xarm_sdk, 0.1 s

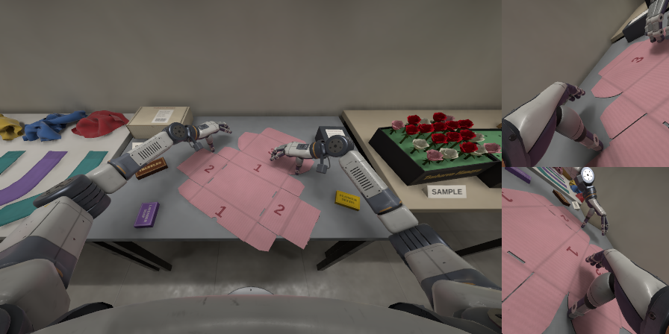R 587 -140 30, 13 23 -96, 46 85 27, 96, tips 16 -13 123, 21 106 124, 4 107 125, -13 107 122, -28 104 102. L 729 138 40, 31 -30 -90, -64 63 -43, 96, tips 15 12 123, 21 -106 124, 4 -106 125, -13 -107 122, -28 -104 102. Base. Head 0 50. Camera 127 0 562, 65 0 -76, 0 -100 0
right.set_servo_cartesian([587.3, -139.7, 29.8, 164.6, 0.0, 151.5])
right.set_gripper_position(850)
right.move_thumb(15.7, -12.5, 122.9)
right.move_index(21.1, 105.7, 124.2)
right.move_middle(3.7, 106.5, 125.0)
right.move_ring(-12.9, 106.7, 121.9)
right.move_little(-28.1, 104.3, 102.2)
left.set_servo_cartesian([728.9, 138.4, 39.7, -154.5, -0.1, -134.6])
left.set_gripper_position(850)
left.move_thumb(15.2, 11.8, 123.2)
left.move_index(21.1, -105.7, 124.2)
left.move_middle(4.0, -106.2, 125.3)
left.move_ring(-12.5, -106.9, 121.6)
left.move_little(-28.1, -104.4, 102.2)
base.move(0.0, 0.0, 0.0)
head.move(0.0, 49.8)

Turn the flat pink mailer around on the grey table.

right.set_servo_cartesian([651.8, -154.8, 34.2, 160.4, 0.5, 144.0])
right.move_thumb(14.9, -12.0, 123.1)
right.move_middle(3.7, 106.7, 125.0)
right.move_ring(-12.8, 106.7, 121.9)
right.move_little(-28.1, 104.4, 102.6)
left.set_servo_cartesian([715.3, 145.1, 37.9, -155.8, -0.3, -136.6])
left.move_thumb(15.1, 12.0, 123.1)
base.move(0.0, 0.1, 0.0)
head.move(-0.1, 49.8)
